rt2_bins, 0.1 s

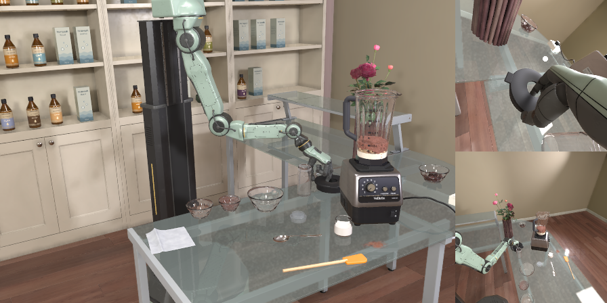R 588 299 42, 0 0 -100, 92 39 0, 26, tips 19 24 148, 19 87 150, 8 53 80, -13 50 71. Camera 1583 -1383 778, -65 70 -29, 74 68 -4

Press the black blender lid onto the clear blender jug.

0 128 128 131 128 128 128 229 128 128 128 128 128 128 128 128 128 128 128 127
